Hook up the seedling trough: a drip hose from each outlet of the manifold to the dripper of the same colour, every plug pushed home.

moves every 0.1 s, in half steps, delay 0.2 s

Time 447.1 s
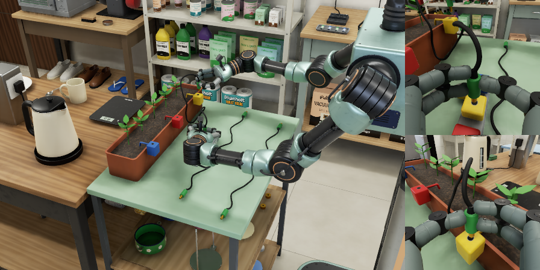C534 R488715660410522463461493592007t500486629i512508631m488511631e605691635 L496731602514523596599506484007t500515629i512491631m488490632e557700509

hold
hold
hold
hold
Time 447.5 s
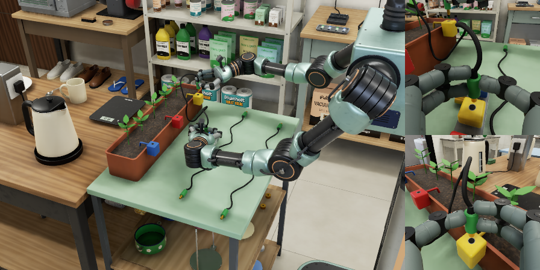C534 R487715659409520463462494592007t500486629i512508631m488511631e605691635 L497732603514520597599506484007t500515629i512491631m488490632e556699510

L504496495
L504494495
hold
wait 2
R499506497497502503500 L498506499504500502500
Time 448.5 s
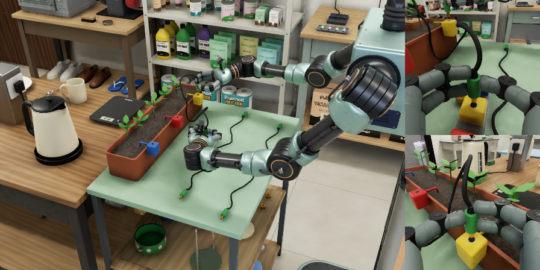C534 R487717659408517464462495593007t500486629i512508631m488511631e604691634 L496734603514518597598508484007t500515629i512491631m488490632e555698510

R502504496 L503504497
R503504497 L503504499
R503504497 L501506498
R501506498 L501506498
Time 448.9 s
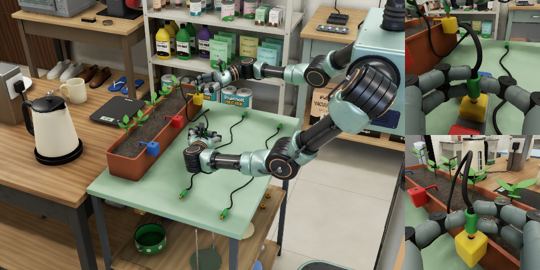C534 R487719659408517464462495593007t500486629i512508631m488511631e603691634 L496735603514518597598508484007t500515629i512491631m488490632e554698510

R501506498 L502506496
L502506496t500481487i500516490m500519489
R501506498t500519487i500484490m500482489 Lt500479485i500518488m500520487
Rt500521485i500482488m500480487 Lt500477483i500519487m500522486
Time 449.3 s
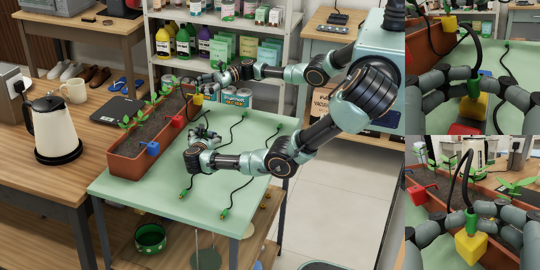C534 R487719659408517464462495593007t500486629i512509631m488511631e602690634 L496736603514518597598508484007t500515629i512491631m488490632e553697511

Rt500523483i500481487m500479486
R501506498 L501506498
R501516498 L501514498
R500526500 L502522496
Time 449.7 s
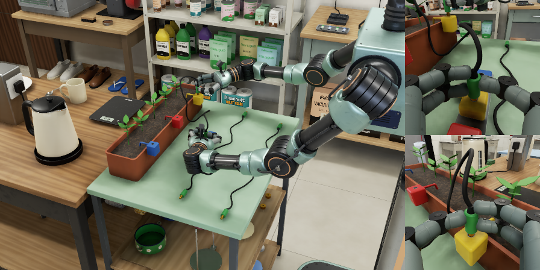C534 R487720659408517464462495593007t500486629i512509631m488511631e602690634 L496736603514518597598508484007t500514629i512491631m488490632e553697511

R502532501 L499524497
R502534501 L500530496
R501540503 L500534496
R501546503 L499534497
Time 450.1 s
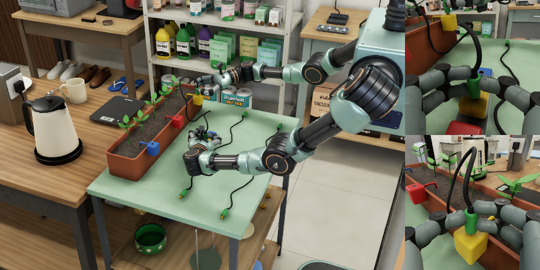C534 R487721659408516464462494593007t500486629i512509631m488510631e600688635 L496738603514517598598509484007t500514629i512491631m488490632e551695511

R501540503
R501538503500500496500
hold
hold
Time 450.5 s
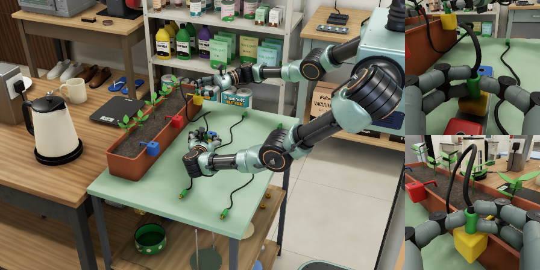C534 R487722659408515463462494592007t500486629i512509631m488510631e596684636 L496739603514516598598509484007t500514629i512491631m488490632e548692512

R501528503 L501524498
R504516502 L503514499
R504506500 L503506497
R505498498 L505500498
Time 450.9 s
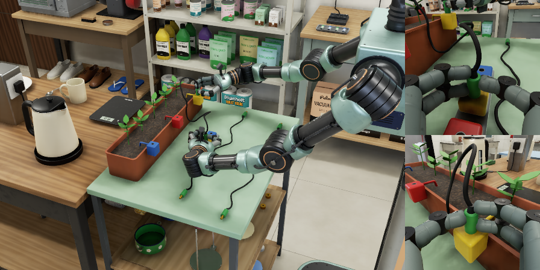C534 R487722659408516463462494592007t500486629i512509631m488510631e597685636 L496739603514517598598509484007t500514629i512491631m488490632e548693512

R506492496 L505496498
R506490496 L505494498
Rt500522484i500482488m500479487
hold
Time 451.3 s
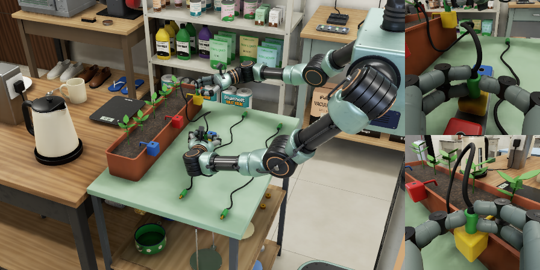C534 R487722659409518464462495592007t500486629i512508631m488511631e602690634 L496739603514518597598508484007t500514630i512491631m488490632e552697511

Rt500523483i500480487m500478486 Lt500479485i500517488m500520487
R503490497 Lt500481488i500516490m500518489
Ri500481487 Lt500481487
R502494496t500516489i500488491m500485490 L503496499t500486491i500510493m500512492
R502496496t500503496i500502497m500499496 L503498499t500498497i500497498m500499497
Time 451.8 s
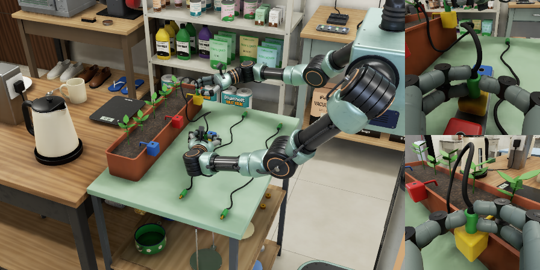C534 R487722659409517463462495592007t500486630i512508631m488511632e603690634 L496739603514518597598508484007t500515630i512491631m488490632e553697510

R502498496500502500500t500493501i500511500m500509499 Lt500506500i500489499m500490498
R501498498t500491501i500513499m500511499 Lt500508501i500488500m500489499
Rt500491502i500511500m500511500 Lt500508501i500489500m500490500
R505502498t500496500i500505500m500505500 L501500494t500504500i500495500m500496500
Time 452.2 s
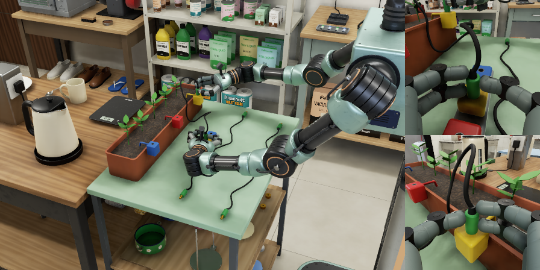C534 R487722659408517464463495593015t500483629i512514630m488515630e602690634 L496738603514518597598508484015t500517629i512486630m488485630e553697511

R519500502t500500499m500501500 L497498481t500501500i500499500m500499500
R535498509501498498500 L495494465498500499500
R550498511508496491500t500501500 L497488457488500503500
R554500511519492482500 L497486457476502509500
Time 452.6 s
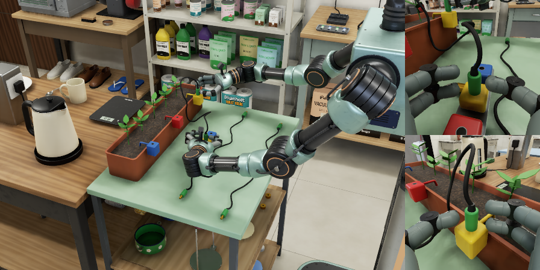C534 R490722660408518464462495593027t500478629i512522630m488522630e605692635 L495738600514518597598508484027t500523630i512479630m488478630e553698509

R553504503527488473500 L493486460464502513500
R548508501531486468500t500499500i500501500m500501500 L492488464457502514500t500501500i500499500m500499500
R542512499535486465500 L489492465454502515500
R539516495535486465500 L488496462454504515500
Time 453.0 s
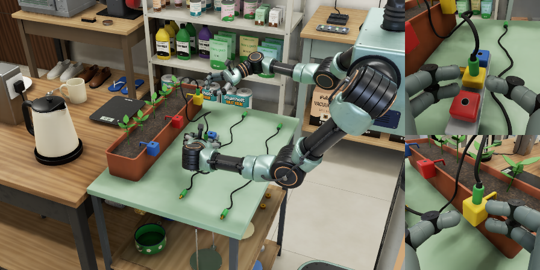C534 R499723662415536462456488589027t500478630i512522630m488522630e613694637 L494737592513538592598511481027t500523630i512479631m488478630e557701505

R539516495536486463500t500499500 L486496457453504517500i500499500
R538518493536486463500 L486498452453502517500
R539518491536484463500 L486500448454502515500
R539520491536484463500 L483502443452502514500
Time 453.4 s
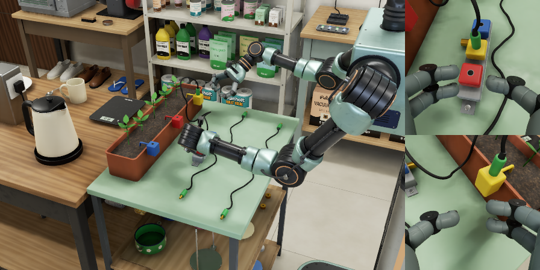C534 R508728662431565467443479580029t500477630i512522630m488522630e615695638 L491737584509567574596515475029t500523630i512478631m488478630e558701506

R540522489536486463500 L482506436452502516500
R542524490536486463500 L480508430452502516500
R543524491535486465500 L479510423454502515500
R546526489535484465500 L477512418453502517500
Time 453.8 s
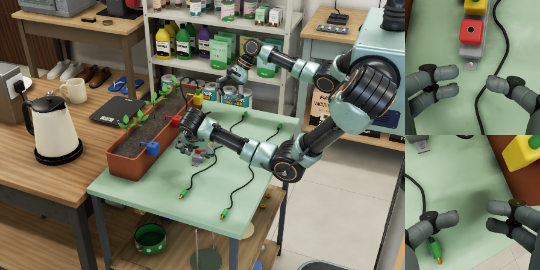C534 R516733660454587481430477567029t500476630i512522630m488522630e613696634 L487738571501588547594515469029t500523630i512477631m488478630e558700509

R549528488536486463500 L477516413452504516500
R549530488536486463500 L477516413452504514500
R543526491531488468500 L479514423458502512500
R537522494527490473500 L484512436465500511500
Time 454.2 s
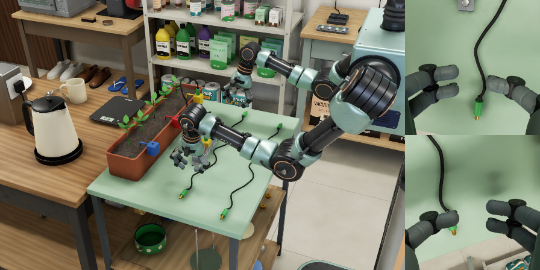C534 R528740659482598504416482552029t500476630i512522630m488522630e609700623 L482742551491599511591513461029t500523630i512477631m488478630e558700511

R530518496522492479500 L489510454472500510500
R519512495515494485500 L495506472480502506500
R512506497508496491500 L498504484487502505500
R508504497505498493500 L500500491494500504500
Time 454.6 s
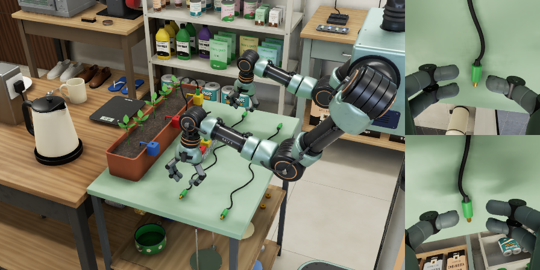C534 R534744659495598518411487545029t500476630i512522630m488522630e608702616 L479744541485599492590511459029t500523630i512477631m488478630e558700511

L500500496497500501500
L501498498
hold
hold
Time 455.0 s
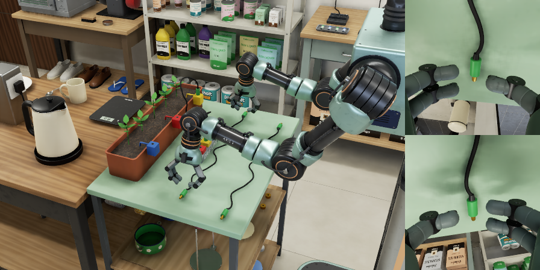C534 R535745658499598521410490543029t500476630i512522630m488522630e607703614 L478745539483598487590510458029t500523630i512477631m488478630e559700512

hold
hold
R500498500
L502500501
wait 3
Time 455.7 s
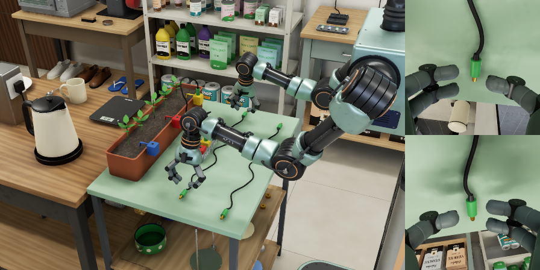C534 R535745659499598521410490543029t500476630i512522630m488522630e607703614 L478745539483598487590510458029t500523630i512477631m488478630e559700512

R504512502502498501500 L502512496499498502500
R504526506 L502526496
R505536509500498500500 L502534496
R502534510500498500500 L501534498502498501500
R501528507 L501528498
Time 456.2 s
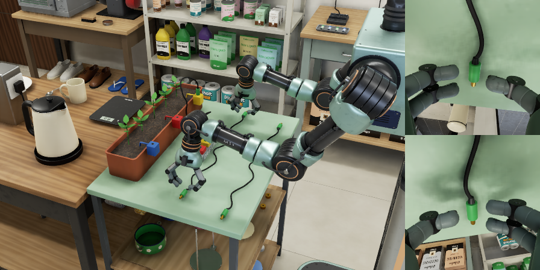C534 R535749660498598522410489542029t500476630i512522630m488522630e608703614 L478749539483598487590510458029t500523630i512477631m488478630e560700512

R500520504t500505500i500496500m500496500 L501522498t500495500i500504500m500504500
R501512503i500495500m500495500 L501514498i500505500m500505500
R502508501t500505500 L503508499t500495500i500505500
Ri500495500m500495500 Li500505500m500505500
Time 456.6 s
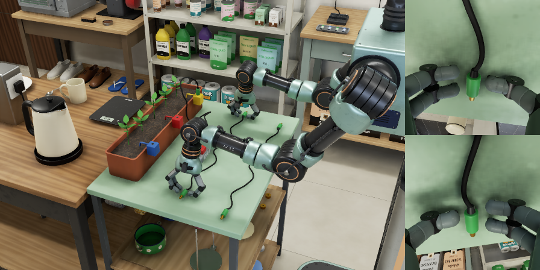C534 R535755661498598522410489541023t500480629i512520630m488520630e608703615 L478755539483598487591511459023t500520629i512480631m488480630e560701511

Ri500495500m500495500 Li500505500m500505500
Rt500501501i500495500m500495500 Lt500499501i500505500m500505500
Rt500502501i500495500m500495500 Lt500498501i500505500m500505500
Rt500503501i500496500m500495500 Lt500497501i500505500m500505500
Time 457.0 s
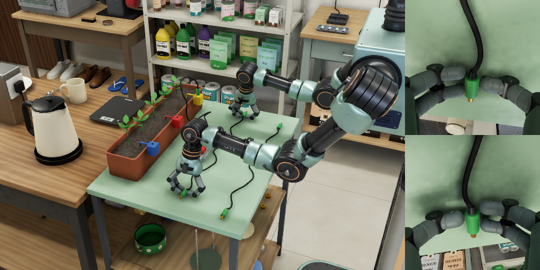C534 R535755661498598522410489541016t500483628i512515630m488515630e608703615 L478755539483598487591511459015t500517629i512485630m488485630e560700511

Rt500498501i500496501m500501500 Lt500502501i500505500m500499500
Ri500496501m500501500 Li500505500
Rt500503499i500498499m500496498 Lt500493496i500505497m500507496
Rt500513493i500492495m500488494 Lt500483490i500511493m500515492
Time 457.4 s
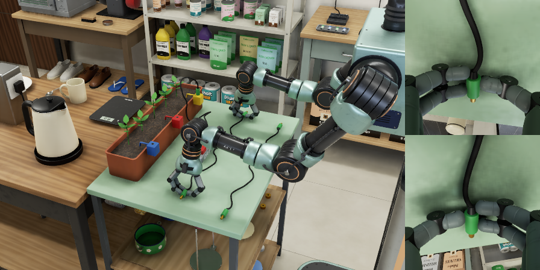C534 R535755661498598522410489541012t500483629i512511630m488513631e608703615 L478755539482598487591511459011t500517629i512490630m488487631e559700511

Rt500520487i500487491m500483490 Lt500478485i500515490m500519489
Rt500521486i500484490m500481489 Lt500479486i500516490m500519489
R502494496m500481489 L503494499i500517490
R498476495497500503500i500484490 L504478502503500499500
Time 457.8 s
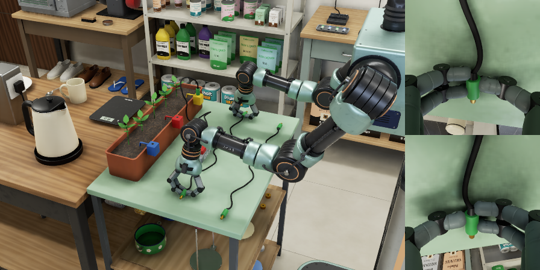C534 R535755661498598522410489541008t500486627i512509629m488511630e608703615 L478755539483598487591511459007t500514628i512491629m488488630e559701511

R493460491492502509500 L506462507512498497500m500519489
R487454484483504519500t500517489i500486492m500483491 L510454513523498493500t500483489i500515491m500517491
R482456477474504524500t500515491i500488494m500485492 L513454521533498490500t500484491i500513493m500515492
R470456469468504530500t500516491i500487493 L513454530541498487500
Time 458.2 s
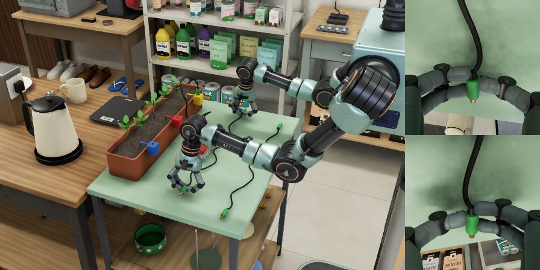C534 R534750660494598518411487543007t500486628i512509629m488511630e609703616 L479750540484598493591512461007t500514628i512491630m488489630e560701510

R459458465463506530500 L513460534543498486500t500483489i500514491m500516491
R451462461462508532500t500517489i500486492m500484491 L516466539544498484500
R448464460462508532500 L516470544546498485500i500515491
R443468456462508532500 L517472547547498483500t500484490i500514492
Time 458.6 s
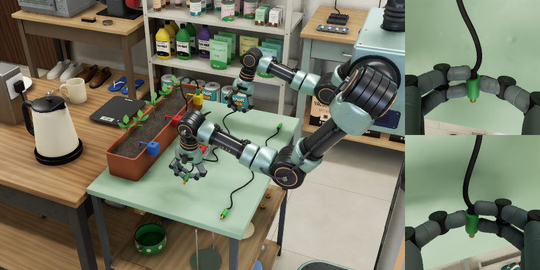C534 R526742653475597495416480550007t500486629i512509630m488511631e611702621 L481742548493598521593514466007t500514629i512491631m488489631e557701504

R439468456462510532500t500519487i500484490m500482489 L516474548547498483500t500482488i500516490m500517490
R435468454462510532500t500521485i500482489m500480488 L514478552546498485500
R428468451460510531500t500519487i500484490m500482489 L515482555548496486500t500483489i500515491m500517491
R425468452462510532500t500521485i500482489m500480488 L517484556546496485500
